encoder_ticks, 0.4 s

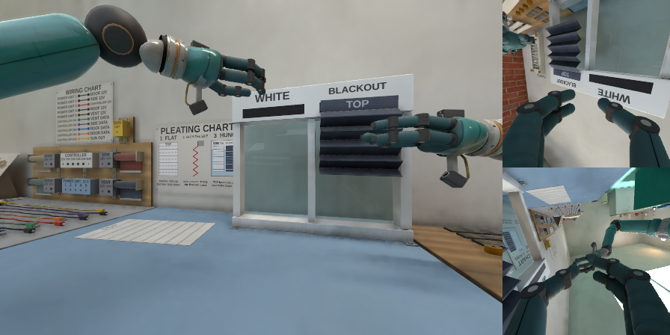R joints 92 94 -81 95 22 65 -19, 517 -218 1039, 11 99 5, -99 11 9, 19, tips 0 -18 146, 12 17 146, -12 17 147. L joints 88 61 -35 115 56 -33 -59, 593 -2 1152, 60 -80 -5, 80 60 0, 33, tips 0 26 145, 12 -24 147, -12 -24 146. Torso joints 386. Base. Head 0 0. Camera 185 0 983, 100 0 0, 0 -100 0
3090,3118,1125,3131,2293,2783,1836,19,0,-18,146,12,17,146,-12,17,147,3048,2737,1645,3359,2689,1677,1379,33,0,26,145,12,-24,147,-12,-24,146,386,0,0,2048,2047,2049

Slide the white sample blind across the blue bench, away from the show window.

3090,3118,1125,3131,2293,2782,1836,19,0,-19,145,12,17,146,-12,17,147,3047,2737,1645,3359,2690,1678,1379,33,0,26,145,12,-24,146,-12,-24,146,386,14,64,2054,2047,2049
